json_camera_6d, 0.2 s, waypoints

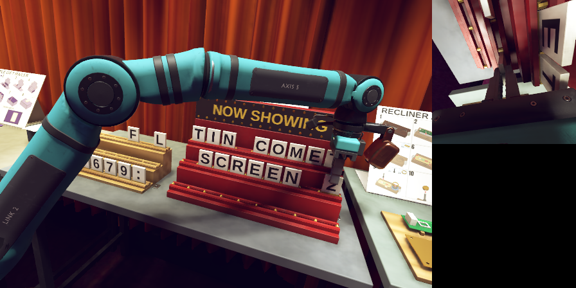R 314 91 647, -9 94 32, 32 -27 91, 7. Camera 400, 9 -94 -32
{"arm": {"position": [0.314, 0.091, 0.647], "rotation": [-0.942, -0.183, 0.282, 0.324, -0.275, 0.905], "gripper": 0.007}}

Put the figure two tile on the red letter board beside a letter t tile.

{"arm": {"position": [0.313, 0.095, 0.649], "rotation": [-0.942, -0.184, 0.281, 0.324, -0.275, 0.905], "gripper": 0.000}}
